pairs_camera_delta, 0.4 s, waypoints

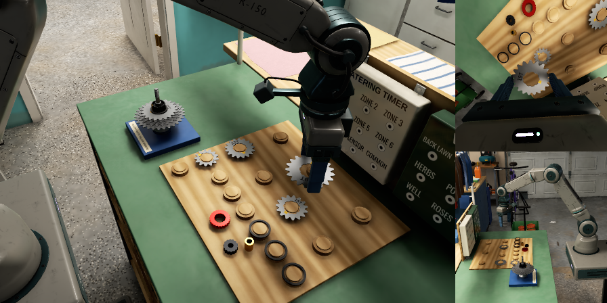R 141 27 600, 2 75 66, 4 -66 75, 76. Base. Camera 1461, 1 -74 -67

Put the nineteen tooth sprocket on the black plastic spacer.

position x=-75 y=-52 z=+50 rotation rx=-1.5 ry=-27.8 rz=-25.7 grip=-10
